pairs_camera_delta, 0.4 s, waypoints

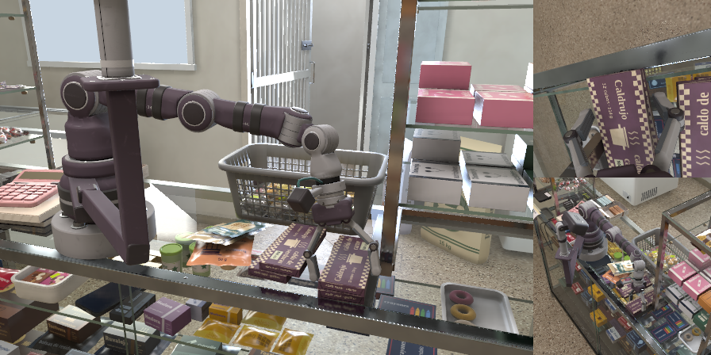R 110 134 625, 18 98 2, -93 17 33, 74. Camera 343, 0 -95 -31

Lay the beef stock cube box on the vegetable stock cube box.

position x=-3 y=-1 z=+2 rotation rx=+0.0 ry=+4.1 rz=+1.2 grip=-4
